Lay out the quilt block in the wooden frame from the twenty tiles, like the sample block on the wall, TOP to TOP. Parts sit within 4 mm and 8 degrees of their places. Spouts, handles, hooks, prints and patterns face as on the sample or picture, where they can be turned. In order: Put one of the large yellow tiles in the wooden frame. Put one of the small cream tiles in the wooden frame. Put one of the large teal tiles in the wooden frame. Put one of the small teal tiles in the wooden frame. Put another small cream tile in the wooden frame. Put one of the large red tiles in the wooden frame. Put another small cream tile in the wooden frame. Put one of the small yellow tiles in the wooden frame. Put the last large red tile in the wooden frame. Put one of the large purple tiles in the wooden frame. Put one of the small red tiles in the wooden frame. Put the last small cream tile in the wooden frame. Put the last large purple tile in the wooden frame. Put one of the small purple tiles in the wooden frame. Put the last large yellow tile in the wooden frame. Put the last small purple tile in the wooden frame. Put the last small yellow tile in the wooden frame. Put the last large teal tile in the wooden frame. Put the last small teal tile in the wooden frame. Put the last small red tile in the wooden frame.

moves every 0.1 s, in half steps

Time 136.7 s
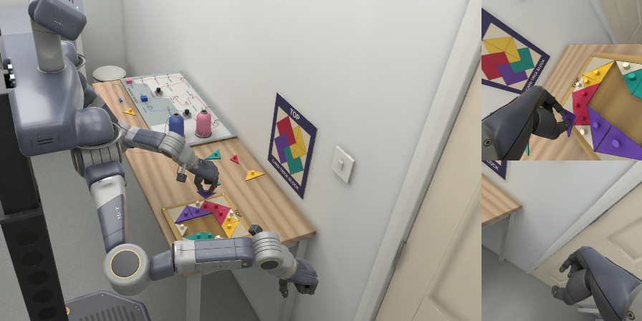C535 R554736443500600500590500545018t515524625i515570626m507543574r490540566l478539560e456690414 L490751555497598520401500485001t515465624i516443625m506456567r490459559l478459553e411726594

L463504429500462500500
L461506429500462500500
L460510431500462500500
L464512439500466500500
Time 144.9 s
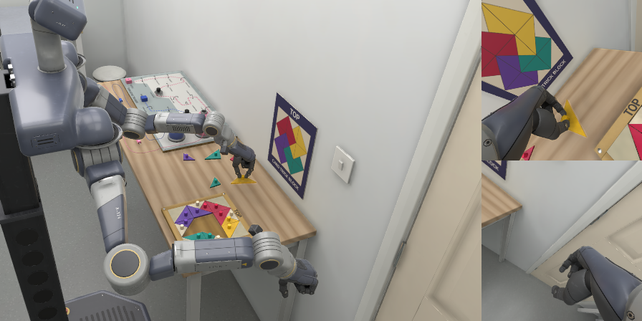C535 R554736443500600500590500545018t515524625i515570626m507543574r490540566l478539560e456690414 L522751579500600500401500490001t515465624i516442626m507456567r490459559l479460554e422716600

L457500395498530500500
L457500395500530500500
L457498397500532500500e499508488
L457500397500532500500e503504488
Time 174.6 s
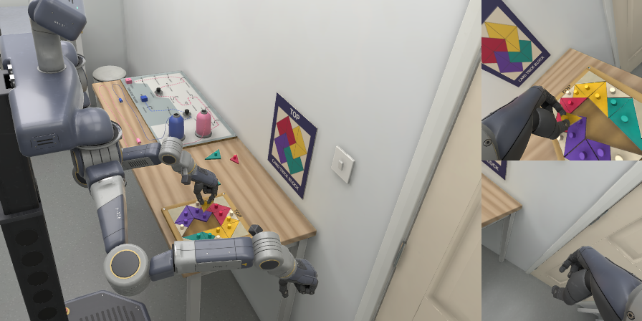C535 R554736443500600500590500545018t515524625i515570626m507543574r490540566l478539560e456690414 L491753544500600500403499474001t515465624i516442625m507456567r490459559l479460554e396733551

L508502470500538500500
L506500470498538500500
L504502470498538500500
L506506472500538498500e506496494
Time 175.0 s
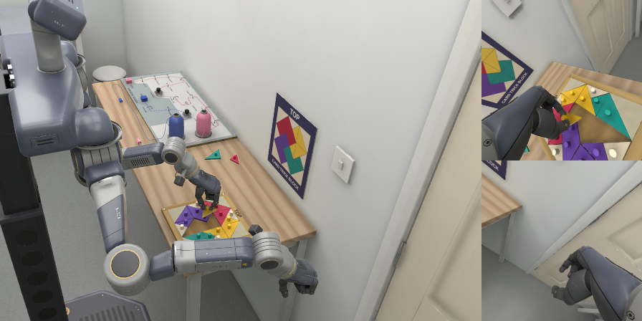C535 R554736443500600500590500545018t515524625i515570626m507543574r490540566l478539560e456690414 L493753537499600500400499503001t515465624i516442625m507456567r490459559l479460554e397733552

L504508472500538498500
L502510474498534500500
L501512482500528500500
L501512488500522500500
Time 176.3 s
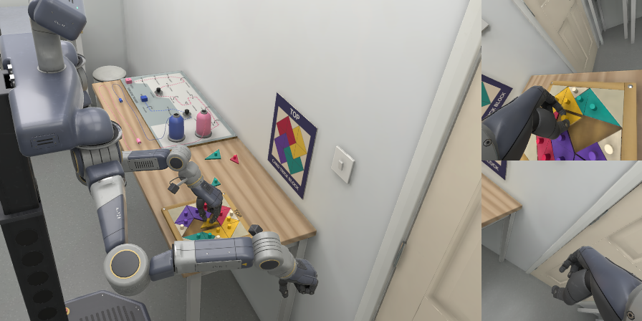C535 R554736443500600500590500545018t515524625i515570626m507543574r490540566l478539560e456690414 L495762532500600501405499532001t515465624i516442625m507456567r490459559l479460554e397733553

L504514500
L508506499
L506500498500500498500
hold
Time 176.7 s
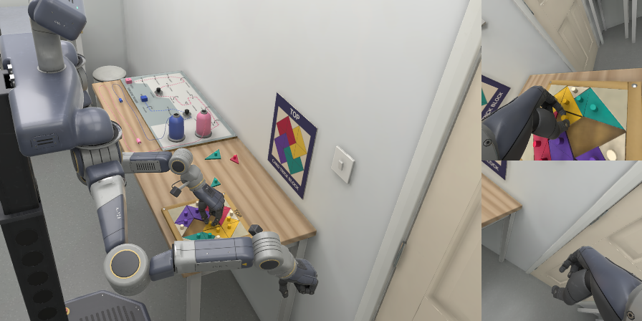C535 R554736443500600500590500545018t515524625i515570626m507543574r490540566l478539560e456690414 L496764532500600501405500532001t515465624i516442625m507456567r490459559l479460554e398732553

hold
hold
hold
L498500502t500497499i500503499
Lt500499500i500501500
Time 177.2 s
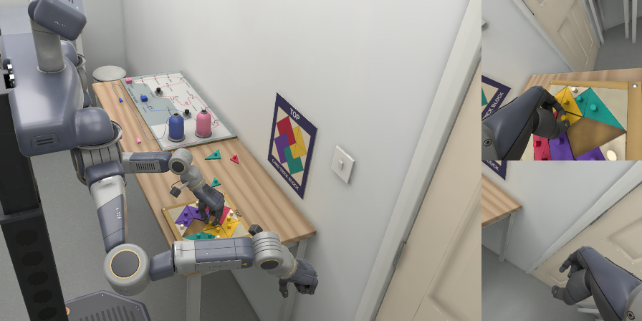C535 R554736443500600500590500545018t515524625i515570626m507543574r490540566l478539560e456690414 L496764532500600501405500532001t515465624i516442625m507456567r490459559l479460554e398733553

Lt500501500i500498500
L498500500t500503500i500497500
Lt500504500i499496500
L498496500t500508500i499492500m500500502r500500502l500500501
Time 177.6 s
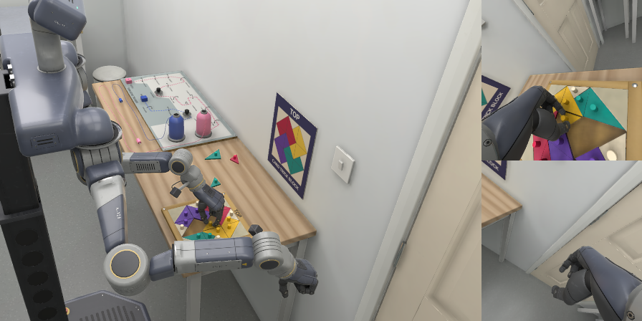C535 R554736443500600500590500545018t515524625i515570626m507543574r490540566l478539560e456690414 L496764532500600501405500532007t515469624i515438625m507456567r490459559l479460554e398733553

L498482502t500508500i499492500l500500502
L498464504i500494500m500500502
L497450520500496500500m500500502r500500502l500500502
L497444540500490500500m500500502
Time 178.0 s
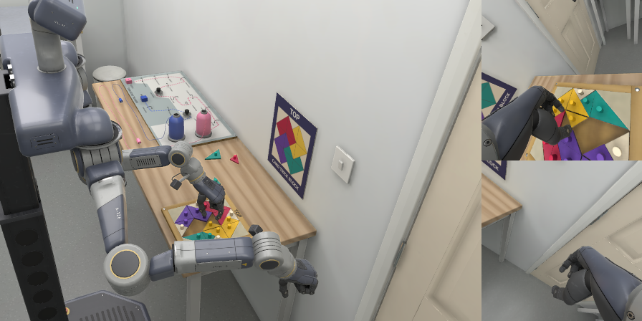C535 R554736443500600500590500545018t515524625i515570626m507543574r490540566l478539560e456690414 L496756535501600501405500530017t515475624i515431625m507456570r491459562l478460556e399732552

L497454570500488500500m500500502r499500502l500500502
L498468594500488500500m499500502r499500502
L497484604500488502500m499500502r500500502l500500502
L497494606500486502500m500500502r500500502e511498509
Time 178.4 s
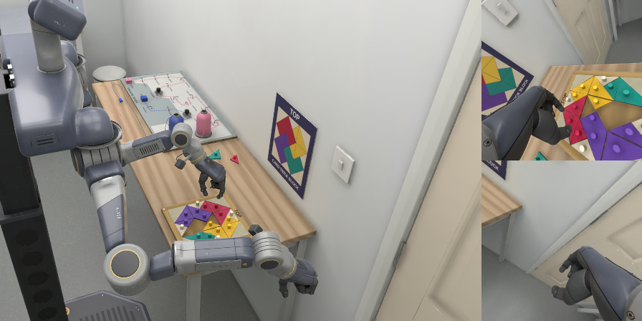C535 R554736443500600500590500545018t515524625i515570626m507543574r490540566l478539560e456690414 L496751555500600501402499520018t515476624i515430625m506456572r490459565l478460558e402732555

L497498606500486500500m500500502e514498507
L499498604500488498500m500500502r500501501l501501501
L499498606500488500500
L497498606500486500500
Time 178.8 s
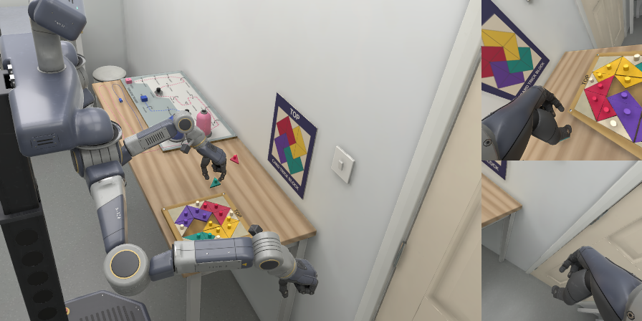C535 R554736443500600500590500545018t515524625i515570626m507543574r490540566l478539560e456690414 L496750578500600501401500511018t515476624i515430625m506456574r490460566l479461560e405731557

L497500606500486500500
L497500606500486500500
L497498606500486500500
L497498606500486500500e541482521
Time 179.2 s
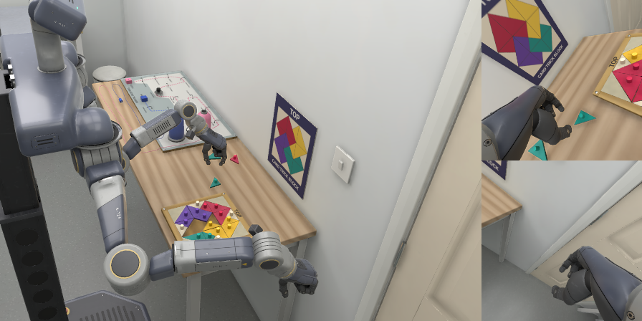C535 R554736443500600500590500545018t515524625i515570626m507543574r490540566l478539560e456690414 L496750601499600500400499500018t515476624i515430625m506456574r490460566l479461560e412729562

L497500606500488500500e542480525
L497502606500488498500e542478533
L497506606500486498500
L497512602502486500500
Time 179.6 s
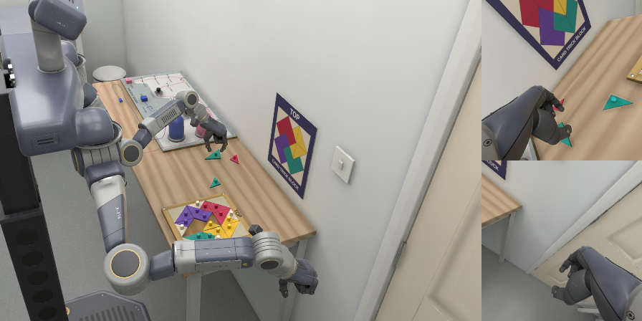C535 R554736443500600500590500545018t515524625i515570626m507543574r490540566l478539560e456690414 L496752624500600500400500490018t515476624i515430625m506456574r490460566l479461560e421725569

L498520588502488500500
L497526572500490500500
L497530546500492500500
L496530524502494498500
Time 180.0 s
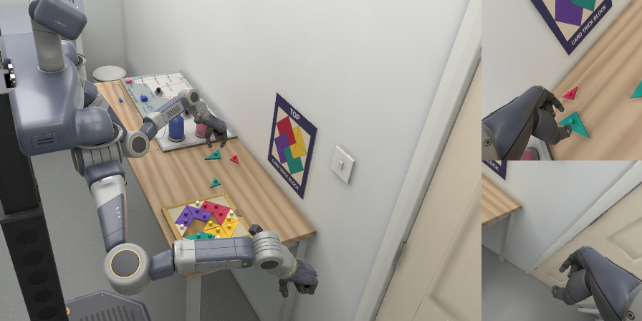C535 R554736443500600500590500545018t515524625i515570626m507543574r490540566l478539560e456690414 L496758637499600500401499484018t515476624i515430625m506456574r490460566l479461560e425722576

L497518508
hold
L498500500500500500500
hold
L498502502t500496500i499504500
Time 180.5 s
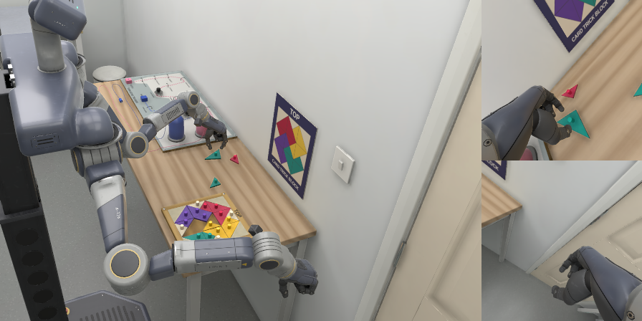C535 R554736443500600500590500545018t515524625i515570626m507543574r490540566l478539560e456690414 L496759638500600500401500483018t515476624i515430625m506456574r490460566l479461560e424722576

L498514500t500488500i500511500
L498526500i501512500
L498530500t501496499i501504499
L498526500t501494498i501506498m500500497r500500497l500500498
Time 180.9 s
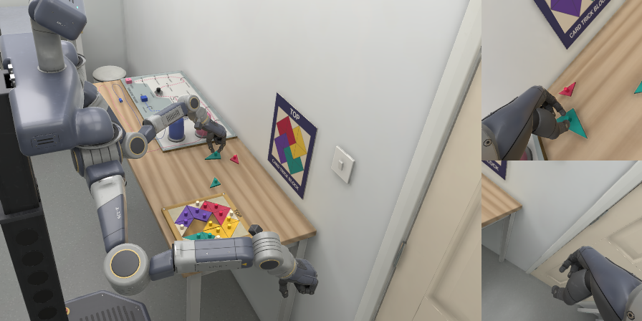C535 R554736443500600500590500545018t515524625i515570626m507543574r490540566l478539560e456690414 L496764638500600500402500483002t515465624i516441625m506456574r490460566l479461560e423723577

L496516500t500501500i500501500m500501500r500500501l501500500
Lt500496499i500505499m500500499r500500499l500500499
Lt500495499m500500497r500499498l500499498
Lm500500497r500500497l500500497
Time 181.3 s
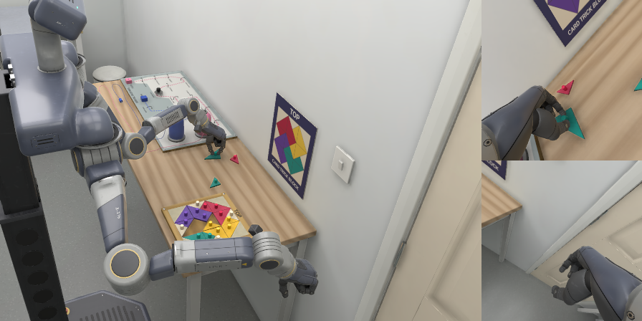C535 R554736443500600500590500545018t515524625i515570626m507543574r490540566l478539560e456690414 L496766638500600500402500483001t515465624i516442625m506456572r490460564l479461558e422723576

Lm500500497r500500497l501500498
Lm500500497r500500497l500500498
L498496500m500500497l500499498
L498482500m500500497r500499498
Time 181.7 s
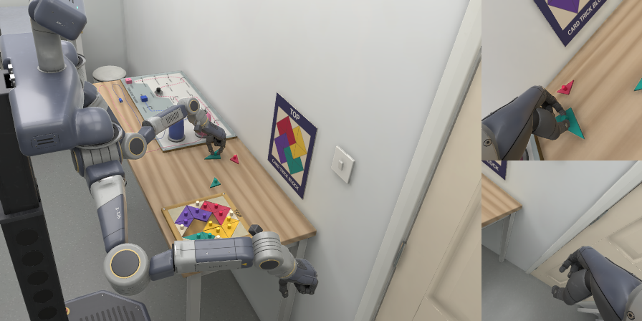C535 R554736443500600500590500545018t515524625i515570626m507543574r490540566l478539560e456690414 L496766638500600500402500483001t515465624i516442625m506456568r490460561l479460555e422723576

L500464498
L501446490e515490491
L500438474500496500500
L504444444500494500500
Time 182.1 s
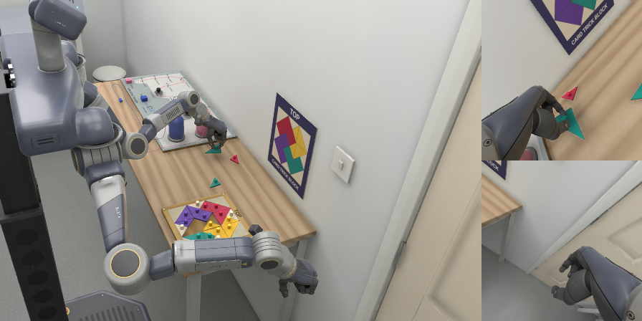C535 R554736443500600500590500545018t515524625i515570626m507543574r490540566l478539560e456690414 L497756635500600500402500482001t515465624i516442625m506456566r490459560l479460554e424722574

L505460418500494500500
L506478404498494500500
L507490400498492500500
L505496400500492500500
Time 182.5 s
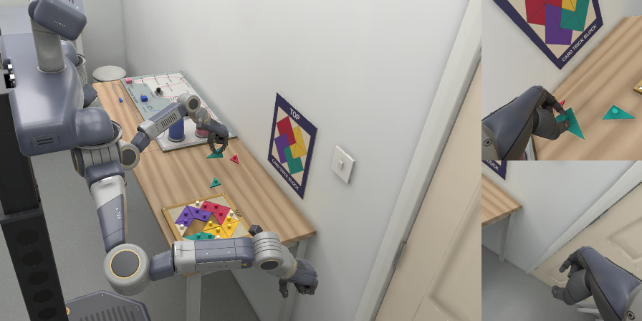C535 R554736443500600500590500545018t515524625i515570626m507543574r490540566l478539560e456690414 L499750615500600500403500476001t515465624i516442625m506456566r490459560l479460554e418726564

L501498400500494500500e465514458
L499500400498494500500
L497500398498492500500
L491500399500492502500
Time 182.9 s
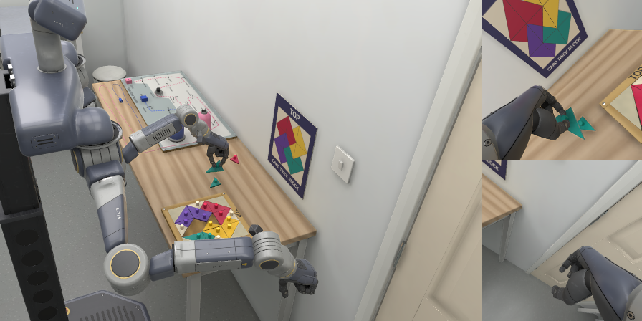C535 R554736443500600500590500545018t515524625i515570626m507543574r490540566l478539560e456690414 L499750592500600500404500471001t515465624i516442625m506456566r490459560l479460554e409729556

L487498399500494502500
L485498399500494500500
L481500400498492500500
L476498402498492500500
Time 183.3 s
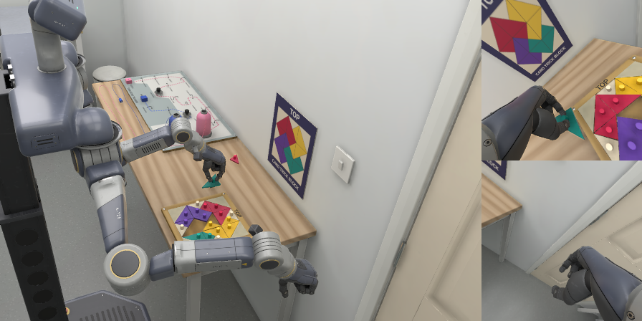C535 R554736443500600500590500545018t515524625i515570626m507543574r490540566l478539560e456690414 L496750570500600500406500466001t515465624i516442625m506456566r490459560l479460554e401732553

L472500402500492500500
L470500402500494500500e477500480
L468502404500494500500
L466504404498494500500
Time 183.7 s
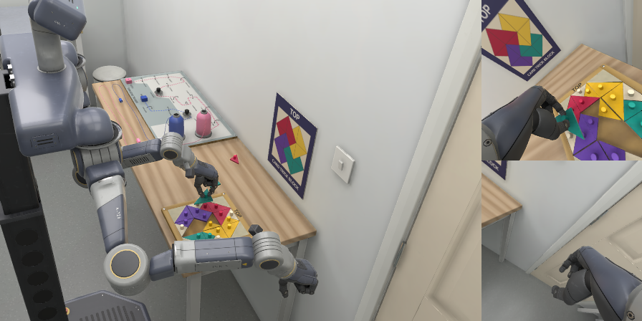C535 R554736443500600500590500545018t515524625i515570626m507543574r490540566l478539560e456690414 L490750549500600500408500461001t515465624i516442625m506456566r490459560l479460554e395732550

L466508408498494500500
L469514420500494500500
L472522434500494502500
L481526455
